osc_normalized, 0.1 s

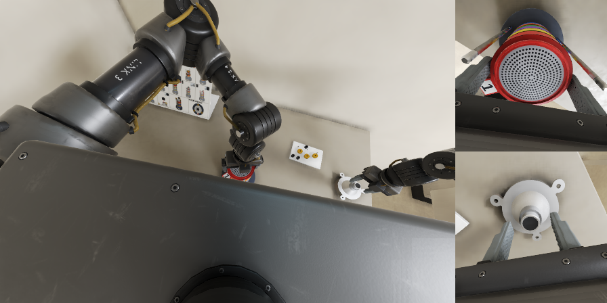R 345 -530 85, 0 0 -100, -55 -83 0, 56. L 291 -3 187, 0 0 -100, 29 -96 0, 110. Base. Camera 107 11 751, 39 8 -92, 20 -98 0

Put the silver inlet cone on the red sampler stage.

[0.000, 0.001, -0.045, 0.000, 0.000, 0.000, -0.02, 0.000, 0.000, 0.000, 0.000, 0.000, 0.000, -1.00, 0.000, 0.000, 0.000]
